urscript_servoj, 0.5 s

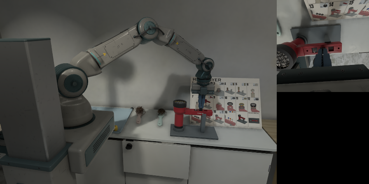R joints 43 59 -19 68 20 56 -67, 447 -521 164, 1 0 -100, 3 -100 0, 2. Torso joints 584. Base. Camera -568 -400 557, 93 20 -31, 21 -98 -2
servoj([0.7586, 1.0239, -0.3324, 1.1867, 0.3513, 0.9807, -1.1699])
rq_move(250)
set_torso([0.584])
set_base([0.000, 0.000, 0.0000])

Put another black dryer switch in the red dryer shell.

servoj([0.7623, 1.0455, -0.3259, 1.1849, 0.3544, 0.9605, -1.1716])
rq_move(254)
set_base([0.000, 0.000, -0.0001])
